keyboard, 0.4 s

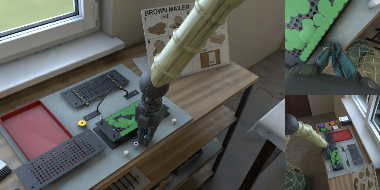R 83 766 656, 0 100 0, 90 0 -44, 8. Base. Camera 798, 6 66 75, 100 -9 0

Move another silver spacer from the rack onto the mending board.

> z22
